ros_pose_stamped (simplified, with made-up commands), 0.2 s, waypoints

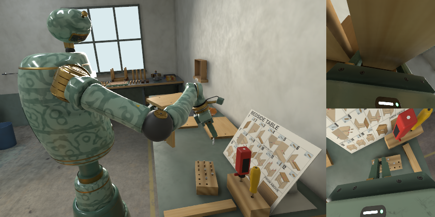R 556 -289 1065, 37 -20 -91, -47 -88 1, 8. L 493 149 1101, 88 13 46, -15 99 0, 76. Base. Camera 116 -896 1443, 31 89 -32, 93 -35 -7
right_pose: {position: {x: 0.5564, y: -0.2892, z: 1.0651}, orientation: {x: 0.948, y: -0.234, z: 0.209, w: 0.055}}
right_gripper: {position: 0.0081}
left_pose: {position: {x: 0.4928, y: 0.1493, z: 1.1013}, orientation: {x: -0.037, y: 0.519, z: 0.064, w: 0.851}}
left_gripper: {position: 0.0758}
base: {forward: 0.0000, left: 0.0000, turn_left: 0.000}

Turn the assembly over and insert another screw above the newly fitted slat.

right_pose: {position: {x: 0.5558, y: -0.2894, z: 1.0655}, orientation: {x: 0.948, y: -0.235, z: 0.209, w: 0.054}}
right_gripper: {position: 0.0000}
left_pose: {position: {x: 0.4935, y: 0.1493, z: 1.0888}, orientation: {x: -0.040, y: 0.510, z: 0.062, w: 0.857}}
left_gripper: {position: 0.0655}
base: {forward: 0.0001, left: 0.0001, turn_left: 0.000}
